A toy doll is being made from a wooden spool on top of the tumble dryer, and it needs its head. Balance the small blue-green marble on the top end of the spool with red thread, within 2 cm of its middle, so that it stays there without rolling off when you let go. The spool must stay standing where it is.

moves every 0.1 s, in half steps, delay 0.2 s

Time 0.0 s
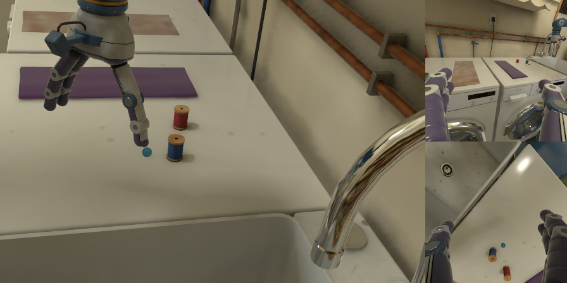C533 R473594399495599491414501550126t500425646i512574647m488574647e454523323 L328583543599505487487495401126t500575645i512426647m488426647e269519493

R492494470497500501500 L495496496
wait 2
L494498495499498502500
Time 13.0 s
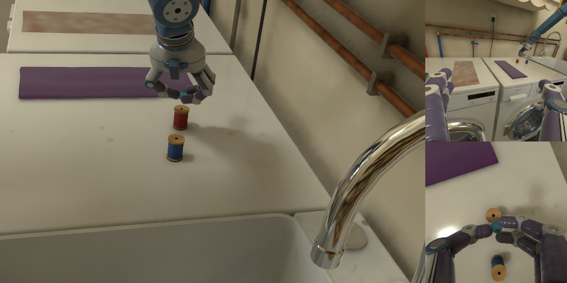C533 R502614458514591538599489492005t500487630i512511631m488506630e450502392 L327584544599506488488495401126t500575645i512426647m488426647e269519493

R499520506
R498516499
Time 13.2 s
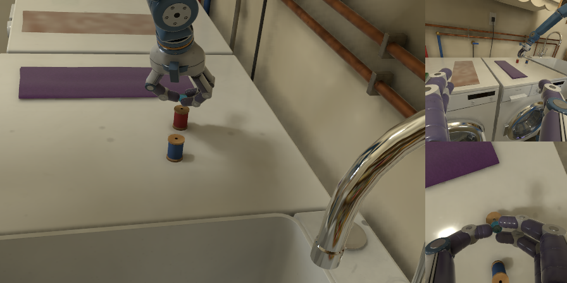C533 R502617461513592538599489492005t500487630i512511631m488506630e449505395 L328584544599506488488495401126t500575645i512426647m488426647e269519493

R498510495
R499504493
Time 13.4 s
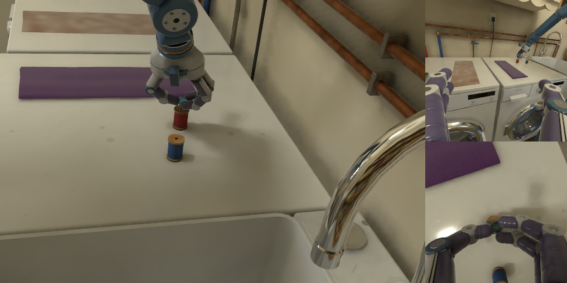C533 R502619462513592538599489492005t500487630i512511631m488506630e449507397 L328584544599506488488495401126t500575645i512426647m488426647e269519493

R499502493
hold
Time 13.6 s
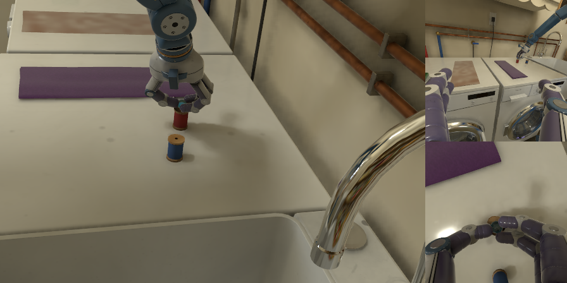C533 R502620462513592538599489492005t500487630i512511631m488506630e449508397 L328584544599506488488495401126t500575645i512426647m488426647e269519493

Ri500491494m500500501
hold
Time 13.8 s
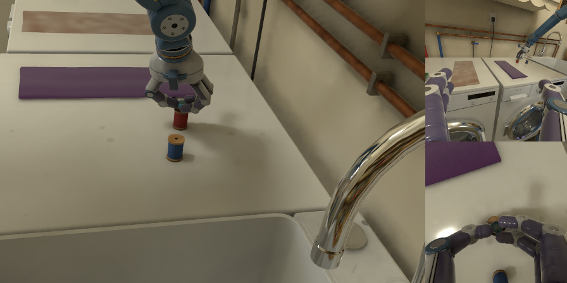C533 R502620462514592538599489492005t500487630i512511631m488506630e449508397 L327584544599506488488495401126t500575645i512426647m488426647e269519493

hold
Rt500503499i500495497
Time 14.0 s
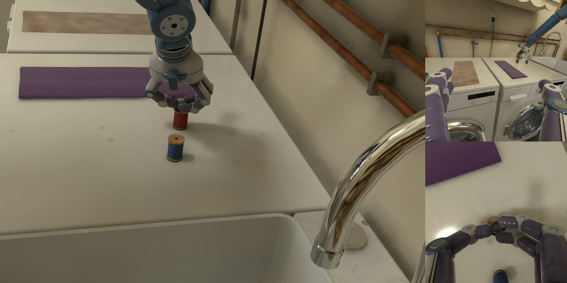C533 R502620462514592538599489492005t500487630i512511631m488506629e449508397 L327584544599506488488495401126t500575645i512426647m488426647e269519493

Rt500501500i500500501m500500501
Rt500498500i500502500m500502500
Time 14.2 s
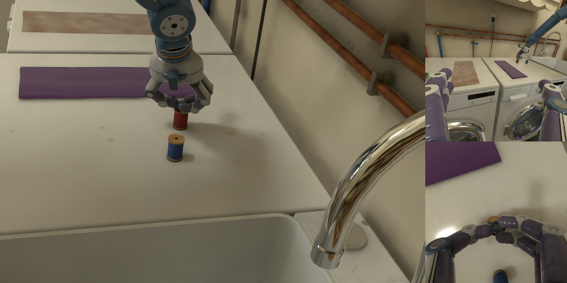C533 R502620462514591538599489492005t500487630i512511631m488506629e449508397 L327584544599506488488495401126t500575645i512426647m488426647e269519493

Rt500495500i500504500m500505500
Rt500490500i500509499m500513500
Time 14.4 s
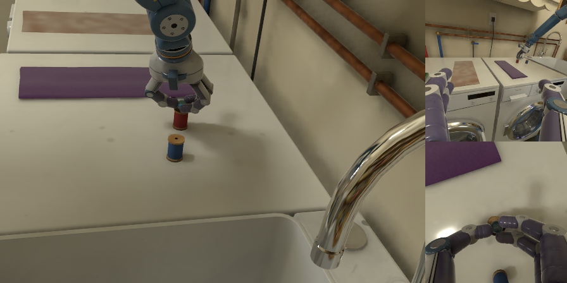C533 R502620462514592538599489492006t500487630i512512632m488507630e449508397 L327584544599506488488495401126t500575645i512426647m488426647e269519493

Rt500491500i500510499m500514501
Rt500495500i500506499m500509501
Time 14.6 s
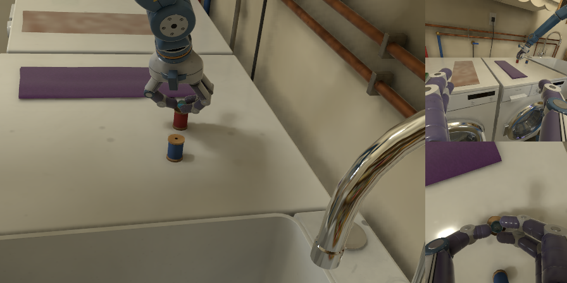C533 R502620462514592538599489492013t500482630i512515631m488511630e449508397 L328584544599506488488495401126t500575645i512426647m488426647e269519493

Ri500502500
Ri500499500
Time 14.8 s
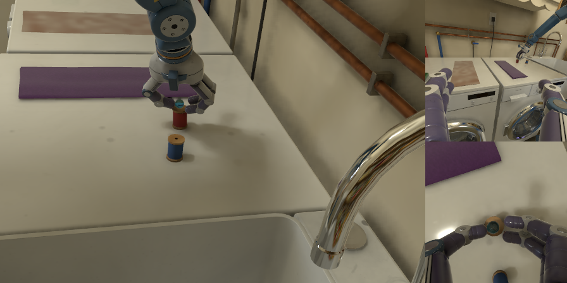C533 R502620462514592538599489492025t500478629i512521631m488519630e449508397 L328584544599506488488495401126t500575645i512426647m488426647e269519493

hold
R501492494
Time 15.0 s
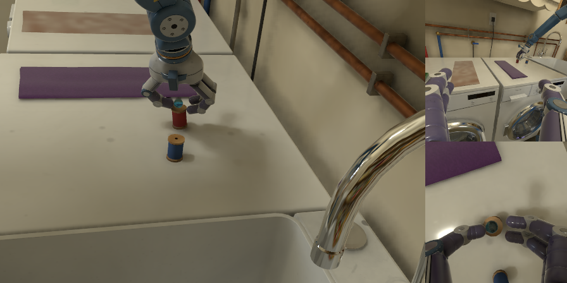C533 R502620462514592538599489492026t500478629i512521631m488520630e449508397 L328584544599506488488495401126t500575645i512426647m488426647e269519493

R499482493
R499466488t500492500i500509500m500509500
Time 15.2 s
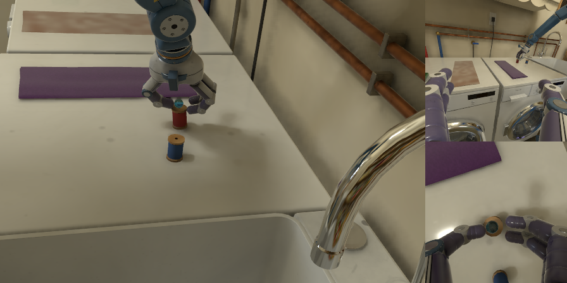C533 R502620462514592538599489492025t500478629i512520631m488520630e449508397 L328584544599506488488495401126t500575645i512426647m488426647e269519493

R499448484
R494428475m500508500
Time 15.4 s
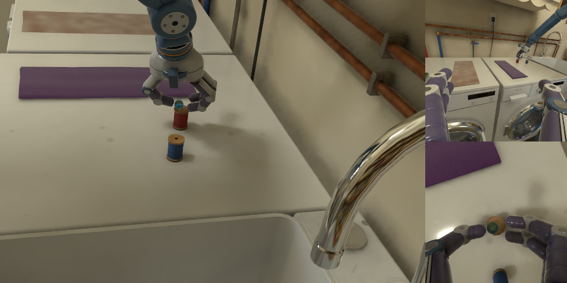C533 R502617462514591538599489492028t500476630i512521631m488521631e449505396 L328584544599506488488495401126t500575645i512426647m488426647e269519493

R490406465
R490412460
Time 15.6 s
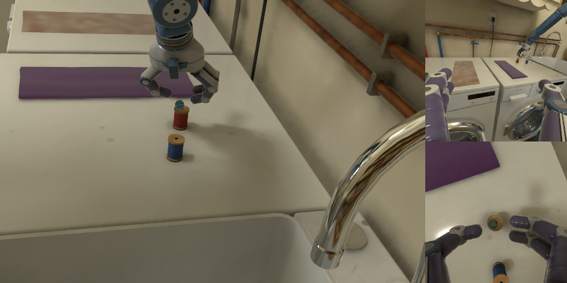C533 R501610460514591538599489492040t500471629i512528631m488527631e449499392 L328584544599506488488495401126t500575645i512426647m488426647e269519493

R492438465497502501500
R497464474
